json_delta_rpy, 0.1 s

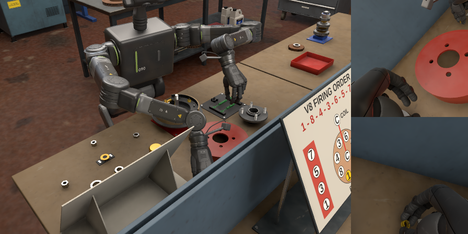R 707 -134 835, 0 0 -100, 92 -39 0, 7, tips 15 36 125, 24 58 125, 6 58 126, -9 40 60, -21 39 54. L 491 156 961, 0 -1 -100, -99 11 -1, 18, tips 15 -30 125, 23 -63 125, 6 -63 125, -10 -40 66, -21 -39 59. Base. Camera 1266 -611 1639, -69 44 -58, 55 83 -3

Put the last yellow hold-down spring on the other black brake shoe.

{"right": {"position": {"x": 0.2, "y": 0.8, "z": 3.4}, "grip": 0.00, "ring": {"ring_x": 0.1, "ring_y": 0.9, "ring_z": -0.8}, "little": {"little_x": -0.3, "little_y": 1.0, "little_z": -1.2}}}
